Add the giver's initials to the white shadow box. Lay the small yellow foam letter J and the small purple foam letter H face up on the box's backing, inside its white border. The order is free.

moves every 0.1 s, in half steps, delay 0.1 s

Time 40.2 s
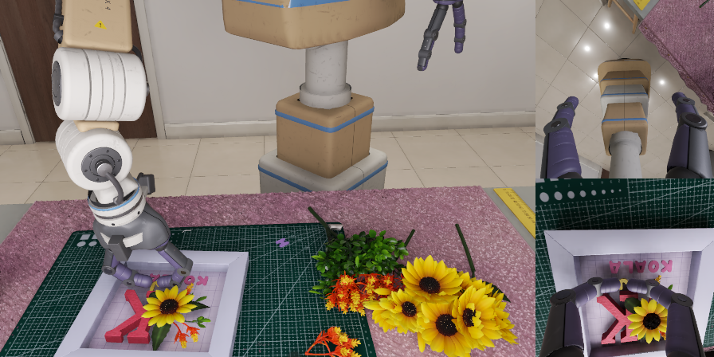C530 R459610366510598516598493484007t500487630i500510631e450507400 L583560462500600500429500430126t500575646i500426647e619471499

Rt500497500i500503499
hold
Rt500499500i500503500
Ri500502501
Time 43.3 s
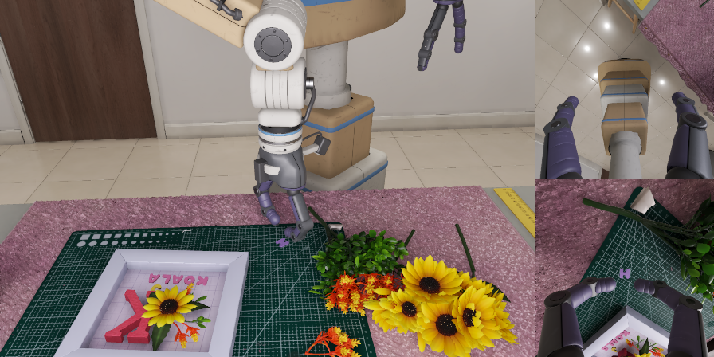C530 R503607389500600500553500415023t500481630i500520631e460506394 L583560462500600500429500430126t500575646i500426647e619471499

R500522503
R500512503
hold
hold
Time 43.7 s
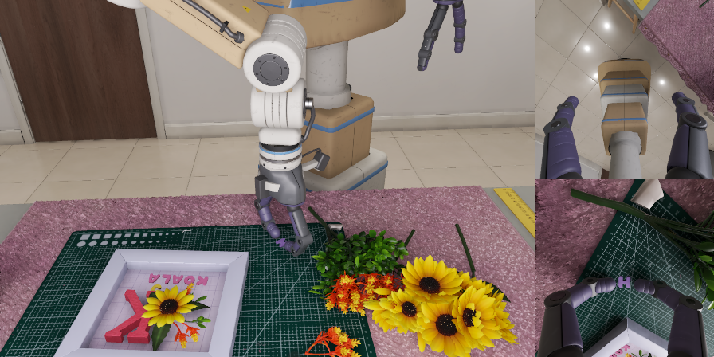C530 R503612389500600500553500415022t500481630i500519630e462508394 L583560462500600500429500430126t500575646i500426647e619471499

Rt500506501i500496501
hold
Ri500496501
Rt500503500i500495500
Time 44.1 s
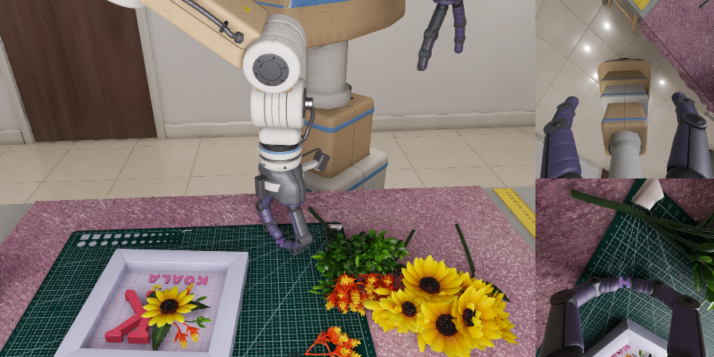C530 R503612389500600500553500415014t500486630i500516630e462508394 L583560462500600500429500430126t500575646i500426647e619471499

Ri500495500
Rt500502500i500495500
Rt500498500i500499500
Rt500500499i500497498
hold
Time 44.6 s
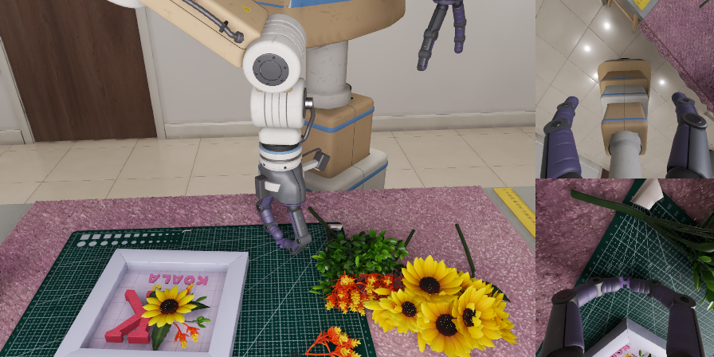C530 R503612389500600500553500415010t500487630i500513631e462508394 L583560462500600500429500430126t500575646i500426647e619471499

Rt500502499i500497499
Rt500502500
hold
hold
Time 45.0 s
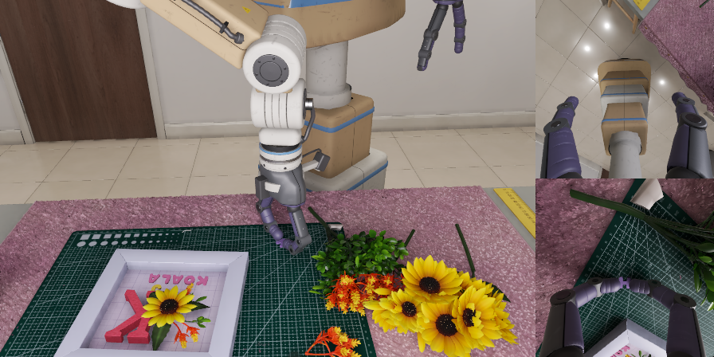C530 R503612389500600500553500415010t500487629i500513630e462508394 L583560462500600500429500430126t500575646i500426647e619471499

R500490503
R498480501
R497462500498498501500
R487448498498494501500
R458446486500478506500
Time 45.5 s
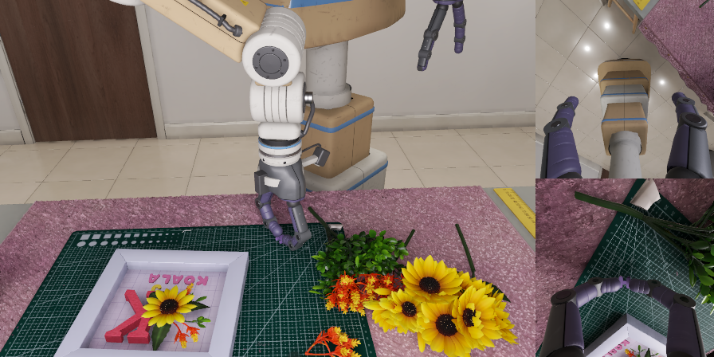C530 R503609389500600500553500415010t500487630i500513630e460507394 L583560462500600500429500430126t500575646i500426647e619471499

R425458470502460511500
R402476458505448514500
R390490453506442516500
R388496451506440516500
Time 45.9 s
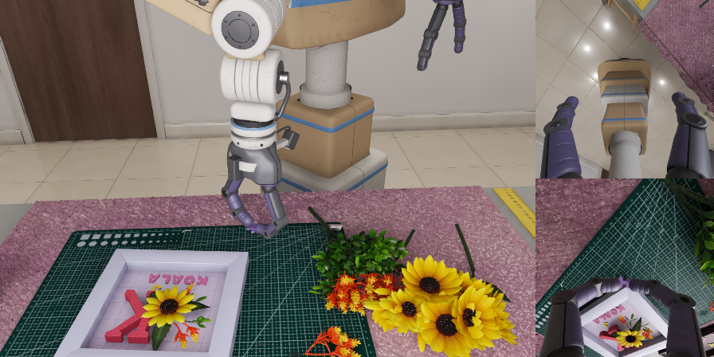C530 R490601383494600501572505431010t500487630i500513630e452504399 L583560462500600500429500430126t500575646i500426647e619471499

R387498450507440517500
R387498450510440518500
R390498453512440516500
R413496464509452513500
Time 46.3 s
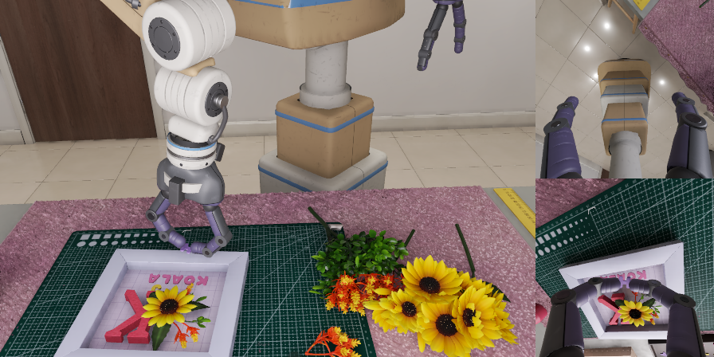C530 R467601372483598502593517466010t500487630i500513630e446504402 L583560462500600500429500430126t500575646i500426647e619471499

R442496476505468509500
R472496490
R490496498500494503500
hold
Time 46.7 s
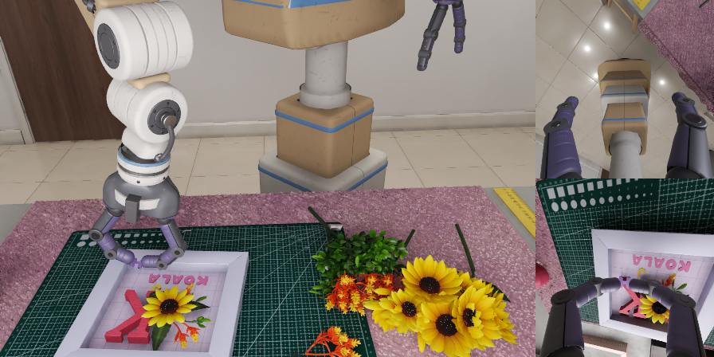C530 R453601367477597503597523491010t500487630i500513630e446504403 L583560462500600500429500430126t500575646i500426647e619471499

R501496502498500501500
hold
hold
R500506503
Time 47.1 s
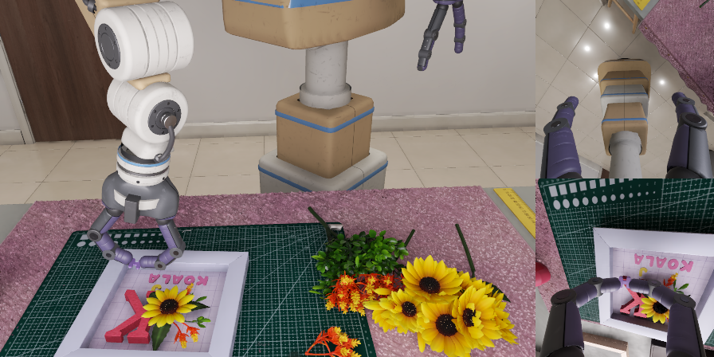C530 R453601367476597502597524491010t500487630i500513630e446504403 L583560462500600500429500430126t500575646i500426647e619471499

R500514503
R500522503
R501526502
R500528503
